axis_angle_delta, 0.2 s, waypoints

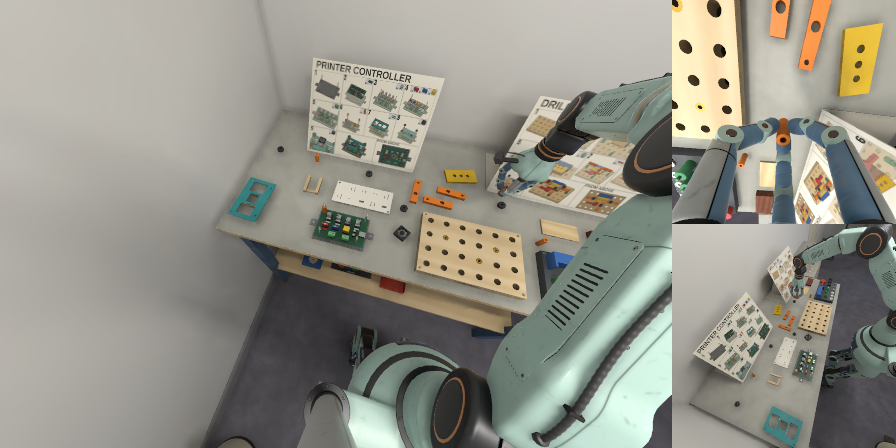R 554 -150 117, 1 0 -100, 92 -40 0, 10, tips 0 -14 147, 11 7 146, -10 6 147. Base. Camera 32 228 669, 44 13 -89, 28 -96 0

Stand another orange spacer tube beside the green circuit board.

position: -4.0 10.3 0.0; rotation: 0.01 0.00 1.00 9.4; gripper: 0.0; thumb: 0.0 0.9 -0.4; index: -1.1 -0.7 -0.6; middle: 1.0 -0.6 -0.6
base: 0.0 0.0 0.0
